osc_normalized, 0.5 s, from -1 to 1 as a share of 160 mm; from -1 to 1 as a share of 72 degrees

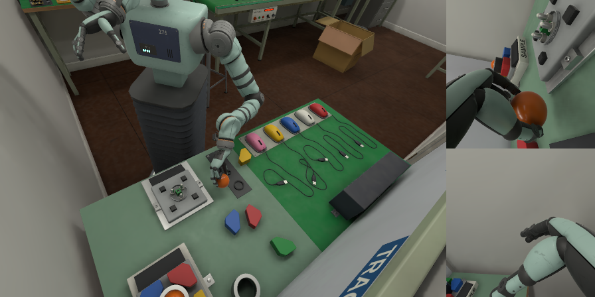R 380 3 460, 68 51 -53, 60 -80 0, 81, tips 13 -10 103, 18 89 104, 3 90 105. L 438 360 75, 36 37 -86, -90 39 -20, 33, tips 13 -8 104, 13 -70 105, 5 -37 54. Base. Camera 829 383 742, -63 -5 -78, -20 98 9

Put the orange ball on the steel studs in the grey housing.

[0.002, 0.000, -0.002, 0.000, 0.000, 0.000, -1.00, 0.000, 0.000, 0.000, 0.000, 0.000, 0.000, 0.000, 0.000, 0.000, 0.315, -0.675, 0.141, 0.002, -0.001, -0.208, 0.54, 0.000, 0.000, 0.000, 0.000, 0.000, 0.000, 0.000, -0.006, -0.016, 0.000, 0.000, 0.000]
